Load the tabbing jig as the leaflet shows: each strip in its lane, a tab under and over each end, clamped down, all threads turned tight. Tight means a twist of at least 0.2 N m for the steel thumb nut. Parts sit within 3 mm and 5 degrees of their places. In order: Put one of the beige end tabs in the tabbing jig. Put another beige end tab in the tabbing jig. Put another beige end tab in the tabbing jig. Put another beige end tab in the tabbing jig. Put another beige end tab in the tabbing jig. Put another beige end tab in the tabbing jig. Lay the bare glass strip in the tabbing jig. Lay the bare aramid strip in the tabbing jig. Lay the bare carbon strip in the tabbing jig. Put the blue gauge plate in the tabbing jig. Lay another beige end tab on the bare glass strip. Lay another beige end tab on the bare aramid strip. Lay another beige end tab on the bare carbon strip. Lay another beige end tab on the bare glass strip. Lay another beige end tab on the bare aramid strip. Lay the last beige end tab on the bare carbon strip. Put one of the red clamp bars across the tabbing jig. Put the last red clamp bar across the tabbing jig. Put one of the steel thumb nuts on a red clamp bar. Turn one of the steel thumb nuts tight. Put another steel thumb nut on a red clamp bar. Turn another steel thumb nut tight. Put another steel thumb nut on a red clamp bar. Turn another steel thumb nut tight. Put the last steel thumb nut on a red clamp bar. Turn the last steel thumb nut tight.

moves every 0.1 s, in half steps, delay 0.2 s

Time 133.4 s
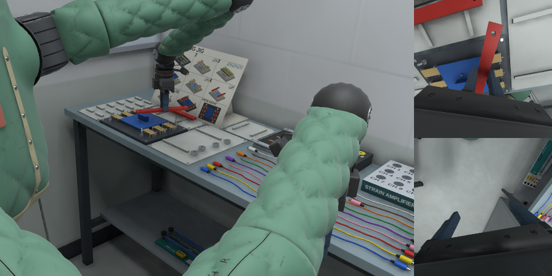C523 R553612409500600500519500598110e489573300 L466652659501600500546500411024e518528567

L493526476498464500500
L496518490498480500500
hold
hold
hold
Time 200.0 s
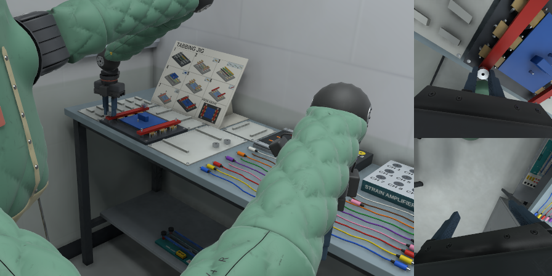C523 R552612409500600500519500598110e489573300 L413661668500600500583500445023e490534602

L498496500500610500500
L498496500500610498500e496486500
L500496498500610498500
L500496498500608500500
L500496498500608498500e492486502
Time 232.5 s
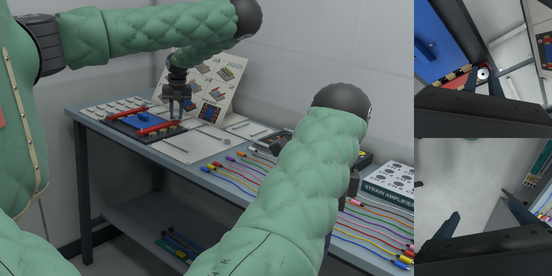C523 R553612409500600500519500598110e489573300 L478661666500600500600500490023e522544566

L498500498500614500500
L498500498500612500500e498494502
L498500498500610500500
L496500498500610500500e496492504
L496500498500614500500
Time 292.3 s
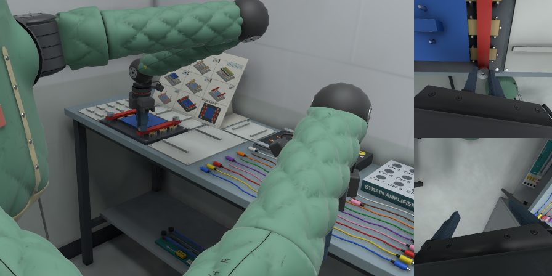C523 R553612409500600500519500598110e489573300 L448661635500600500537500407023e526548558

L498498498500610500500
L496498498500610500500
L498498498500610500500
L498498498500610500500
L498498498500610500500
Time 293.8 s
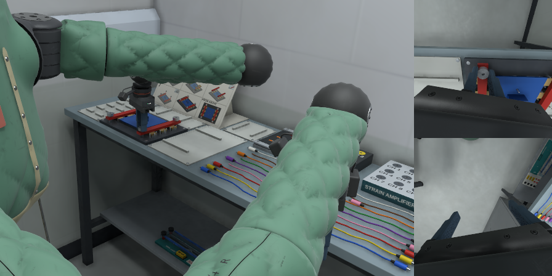C523 R553612409500600500519500598110e489573300 L448662635500600500461500592023e530578546

L498498498500566500500
hold
hold
hold
hold
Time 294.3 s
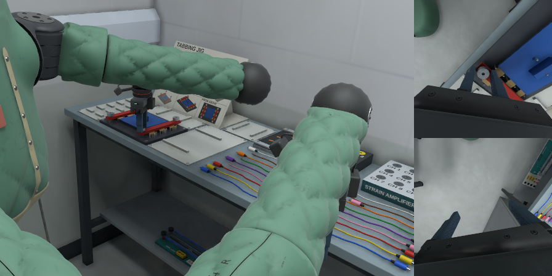C523 R553612409500600500519500598110e489573300 L449662635500600500520500598033e530585544

L498496500500454500500
L498496498500408500500
L496496498500390500500
L496496498500388500500e504444510
L498496500500388500500
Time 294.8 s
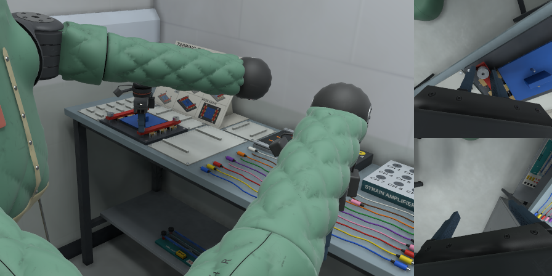C523 R553612409500600500519500598110e490573300 L449662635500600500477500597033e530578546

L498496500500390500500
L496496498500388500500
L498496498500390500500
L498496498500388500500
L498498498500390500500
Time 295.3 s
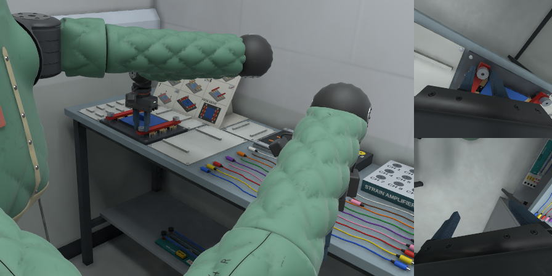C523 R553612409500600500519500598110e489573300 L448662635500600500404500528033e529565551

L498498498500392500500
L498496500500388500500
L498496500500388500500
L498496498500390500500
L498496498500392500500
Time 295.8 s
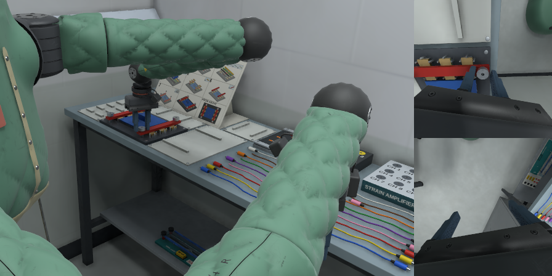C523 R553612409500600500519500598110e489573300 L448662635500600500428500431033e528555555

L498496498500388500500
L498496500500392500500
L496496500500388500500
L498496498500390500500
L498496498500390500500
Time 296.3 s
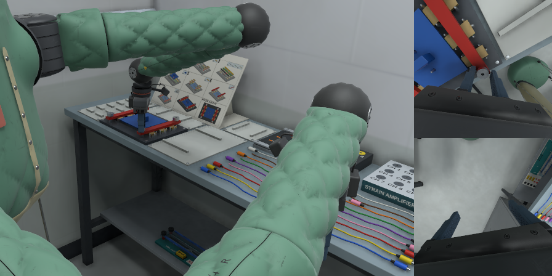C523 R553612409500600500519500598110e489573300 L448662635500600500523499403033e526547559

L498496498500390500500
L498498498500390500500
L498498498500390500500
L498496498500388500500
L496496500500388502500
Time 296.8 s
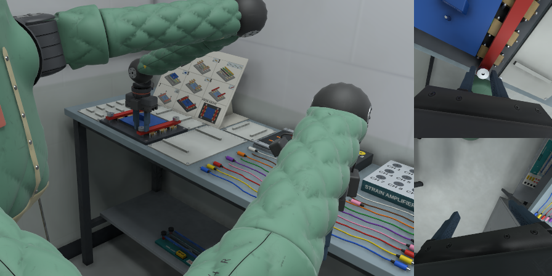C523 R553612409500600500519500598110e489573300 L448662635501600500596499470033e524541561

L498496500500396502500
L500496498500436500500
hold
L496498498500496500500
L496498498500500500479
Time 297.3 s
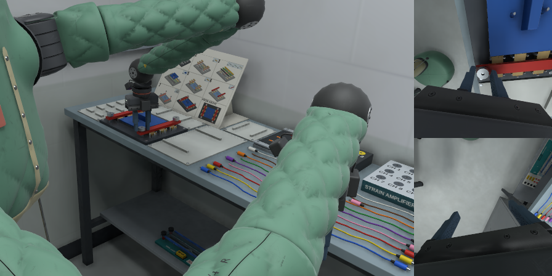C523 R553612409500600500519500598110e489573300 L448662635500600500587500549033e522537563

hold
hold
L498496498
hold
hold
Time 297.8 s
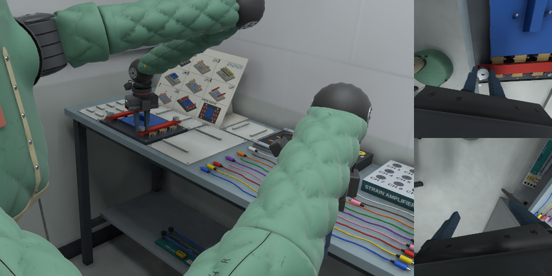C523 R553612409500600500519500598110e489573300 L448662635500600500587500549024e522538563

L498496498500542500500
L498496498500586500500
L498496498500604500500
L498496498500602500500
L498496498500604500500
L498496498500602500500
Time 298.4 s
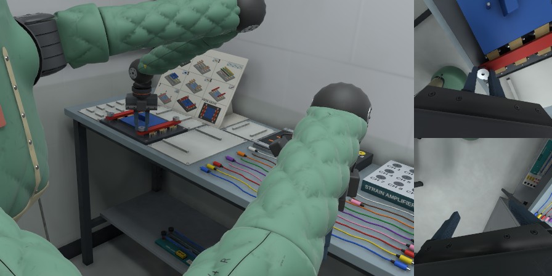C523 R553612409500600500519500598110e489573300 L448662635500600500600500490024e524541561

L498496498500600498500
L498496498500604498500
L498496498500604500500e509520484
L498496498500604500500
L498496498500602500500
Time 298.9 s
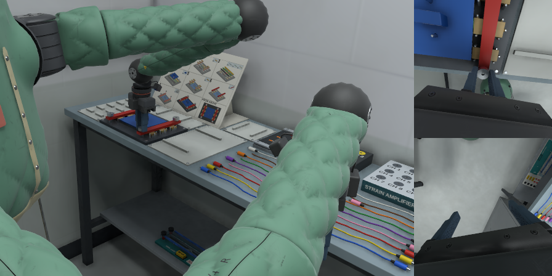C523 R553612409500600500519500598110e489573300 L448662635500600500548500412024e526546558

L498496498500604500500
L498496498500602500500
L498496498500604498500
L496496498500602498500
L496496498500604500500
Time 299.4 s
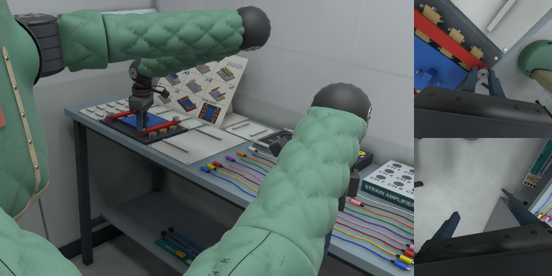C523 R553612409500600500519500598110e489573300 L448662635500600500456500410024e528553555

L496496500500602500500
L498496500500604500500
L498496500502606500500
L498496498502604500500
L498498498500604500500
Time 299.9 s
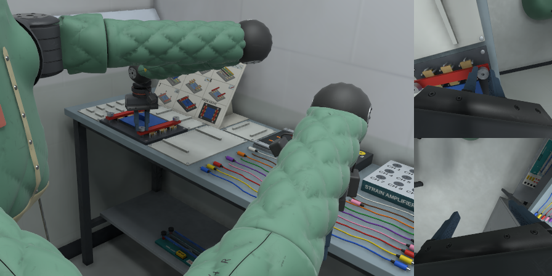C523 R553612409500600500519500598110e489573300 L448662635500600500401500486025e529562552

L498498498500604500500
L498498498500604500500
L498498500500596500500
L498498500500560500500e503522484
hold
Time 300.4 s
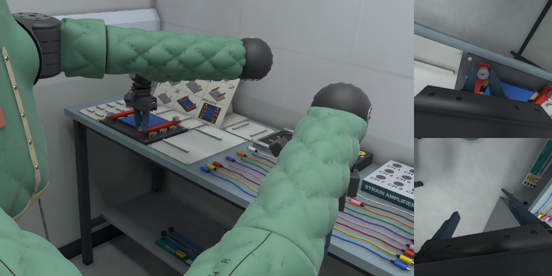C523 R553612409500600500519500598110e490573300 L448662635500600500432500573026e530573548

hold
L498498498500500500500
L498498498500504500500
L498498498500522500500
L498498498500536500500
